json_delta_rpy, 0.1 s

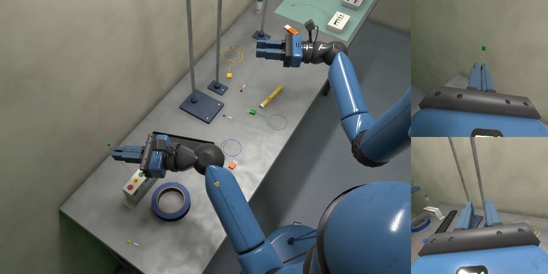R 540 -346 209, 85 53 -1, 53 -85 0, 28. L 594 190 225, 86 50 -14, 51 -86 5, 4. Base. Camera 161 377 946, 35 -42 -84, -77 -63 -1

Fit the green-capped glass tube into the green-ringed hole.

{"left": {"position": {"x": -4.5, "y": -9.3, "z": -0.8}, "rotation": {"roll": 1.7, "pitch": -0.9, "yaw": -0.5}, "grip": 0.06}}
